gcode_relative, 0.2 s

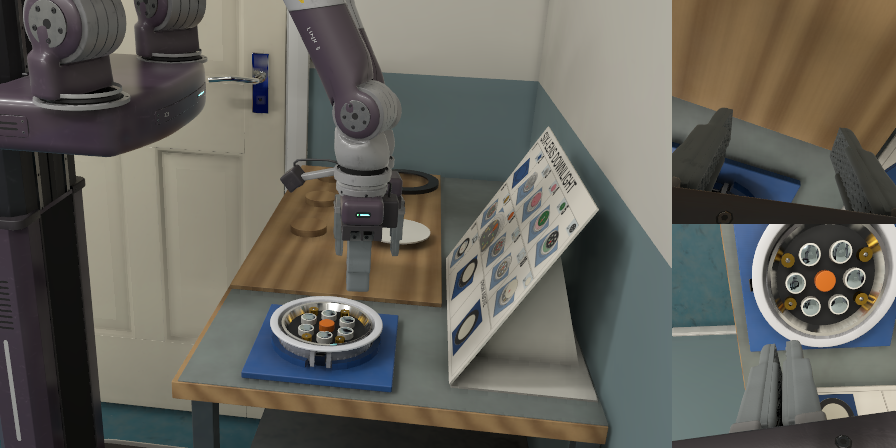R 470 -293 137, 1 0 -100, -15 99 0, 7. L 462 -48 82, 0 0 -100, 98 19 0, 80. Base. Camera 543 -1175 553, -11 93 -36, 99 13 4

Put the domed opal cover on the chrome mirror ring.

T1 G91 G1 X0.7 Y19.1 Z-2.3 A0.1 B0.0 C4.5 S47.0
T2 G91 G1 X3.0 Y13.4 Z1.1 A0.0 B0.1 C-1.0 S94.0
